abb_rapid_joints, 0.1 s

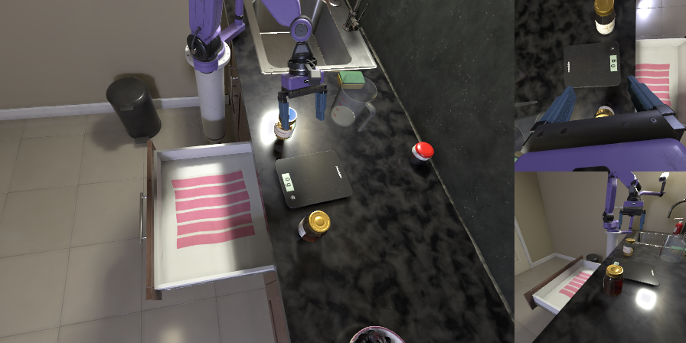R joints 51 -54 3 118 -32 37 -120, 465 -150 1108, 44 -29 -85, -57 -82 -1, 94. Camera 574 -612 1663, -19 42 -89, 81 57 9
MoveAbsJ [50.7,-54.0,3.2,118.1,-31.5,36.9,-120.3], vmax, fine, tool0;
g_MoveTo 94.0;

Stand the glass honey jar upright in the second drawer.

MoveAbsJ [51.0,-48.9,12.1,110.7,-32.4,34.2,-121.1], vmax, fine, tool0;
